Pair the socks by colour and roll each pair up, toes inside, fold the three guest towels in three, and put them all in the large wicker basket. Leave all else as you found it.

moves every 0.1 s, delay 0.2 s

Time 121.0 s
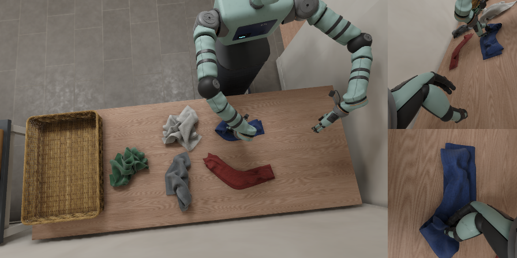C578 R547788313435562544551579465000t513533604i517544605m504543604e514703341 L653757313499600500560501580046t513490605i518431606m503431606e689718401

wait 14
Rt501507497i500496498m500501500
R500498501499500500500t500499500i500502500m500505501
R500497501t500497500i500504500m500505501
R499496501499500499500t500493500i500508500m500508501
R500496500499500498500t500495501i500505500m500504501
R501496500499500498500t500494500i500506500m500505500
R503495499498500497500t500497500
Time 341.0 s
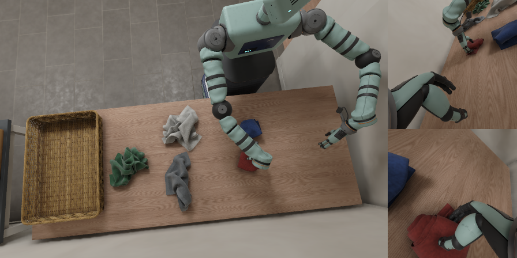C578 R576787270456589508588545484041t513512605i518566605m504566605e525727323 L660757294500600500561500580046t513490605i518431606m503431606e695718381

R478499508t500499500
R479498508
R480498509
R481499510
R481499512
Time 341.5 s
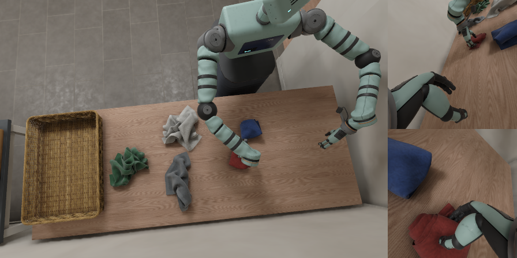C578 R564788274456589508588545484039t512514605i518565605m504565605e510727323 L659757294500600500561500580046t513490605i518431606m503431606e695718381

R481498514
R481499516
R482499518
R485499519
R488499520
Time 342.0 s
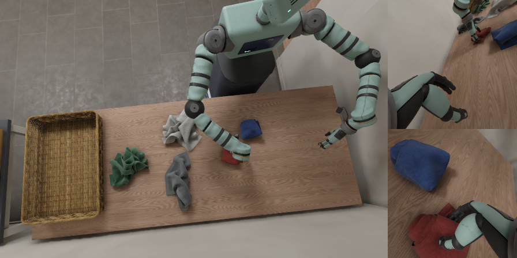C578 R554788281456589507588545484039t512513605i518565605m504565605e495726326 L659757294500600500561500580046t513490605i518431606m503431606e695718381

R491499520
R494499520t501500500m499500500
R496498521500499500500
R497498522
R497499522501499500500
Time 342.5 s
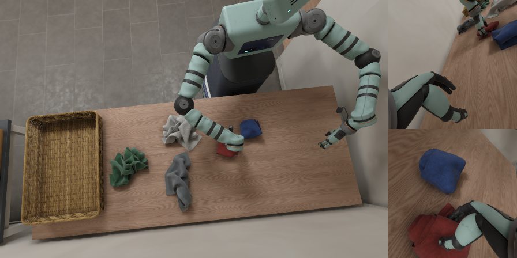C578 R549788292456589507588545484039t513513605i518565605m503565605e486725329 L659757294500600500561500580046t513490605i518431606m503431606e695718381

R497499522m501500500
R497499523501499500500
R498499524500498500500
R498499523500498500500t500501499
R498499523501498500500
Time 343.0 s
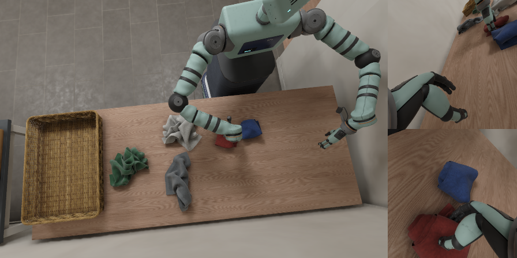C578 R547788304456589506588545486039t513513605i518565605m504565605e480724332 L659757294500600500561500580046t513490605i518431606m503431606e695718381

R498499523
R499499523500498500500t500501500
R500499523
R500499522500498500500
R500499522501498500500
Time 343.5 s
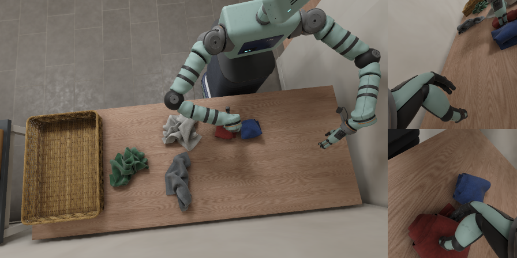C578 R546788316455589504589545490039t513514604i518565605m504565605e476723334 L659757294500600500561500580046t513490605i518431606m503431606e695718381

R501499523501498500500t500500501
R502499523500498500500m499500500
R502498523500498500500
R502498522500497500500
R503499522501497500500
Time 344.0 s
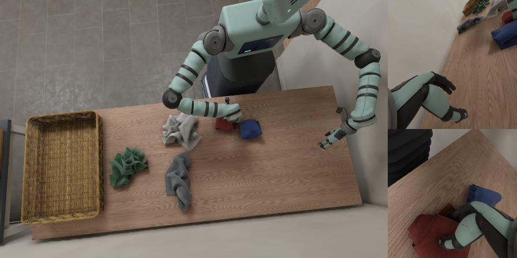C578 R547788328455589503589545493039t513513605i518565605m503565605e475723335 L659757294500600500561500580046t513490605i518431606m503431606e695718381

R503499523501498500500m501500500
R503499521500498500500
R503499516500498500500
R502499511
Rt500501499
